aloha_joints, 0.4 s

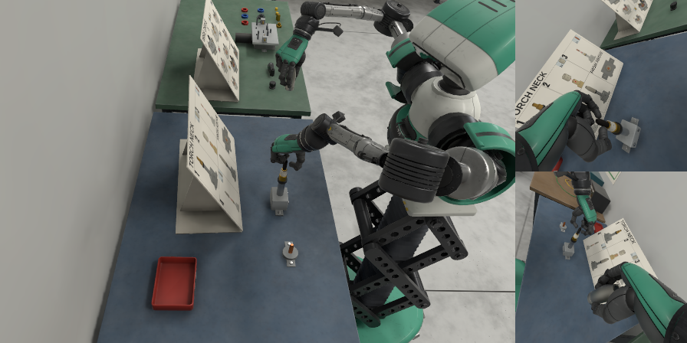R joints 77 96 -61 123 116 -66 -29, 375 -294 265, 1 1 -100, 58 81 1, 21, tips 15 29 124, 23 65 125, 6 65 125, -10 43 56, -22 42 51. L joints 127 33 -125 126 66 -41 68, 400 -2 168, 1 1 -100, -78 62 0, 9, tips 18 -30 106, 18 -64 108, 6 -44 74, -10 -40 66, -21 -38 59. Torso joints 310. Base. Camera 570 862 973, -8 -72 -69, -100 3 8
[2.208, 0.575, -2.181, 2.206, 1.145, -0.713, 1.185, 0.09, 0.018, -0.030, 0.106, 0.018, -0.064, 0.108, 0.006, -0.044, 0.074, -0.010, -0.040, 0.066, -0.021, -0.038, 0.059, 1.351, 1.683, -1.063, 2.147, 2.026, -1.154, -0.504, 0.22, 0.015, 0.029, 0.124, 0.023, 0.065, 0.125, 0.006, 0.065, 0.125, -0.010, 0.043, 0.056, -0.022, 0.042, 0.051, 0.310, 0.000, 0.000, 0.000]

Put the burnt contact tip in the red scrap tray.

[2.101, 0.673, -2.115, 2.069, 1.712, -0.554, 0.110, 0.09, 0.018, -0.030, 0.106, 0.018, -0.064, 0.108, 0.006, -0.044, 0.074, -0.010, -0.040, 0.065, -0.021, -0.039, 0.059, 1.354, 1.680, -1.059, 2.147, 2.024, -1.160, -0.498, 0.06, 0.017, 0.046, 0.119, 0.022, 0.055, 0.122, 0.006, 0.058, 0.122, -0.010, 0.042, 0.056, -0.022, 0.042, 0.051, 0.309, 0.000, 0.000, 0.000]
